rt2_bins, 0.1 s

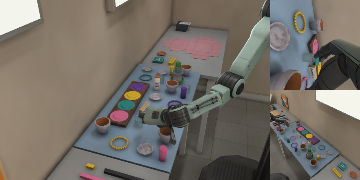R 485 439 924, 8 -72 -69, 99 11 0, 109, tips 20 -8 149, 30 120 150, 8 120 150, -14 48 80. Base. Camera 151 1353 1699, 38 -77 -52, -90 -44 -1

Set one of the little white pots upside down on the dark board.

0 116 129 128 128 128 135 13 128 128 128 128 128 128 128 128 128 128 128 128 128 128 128
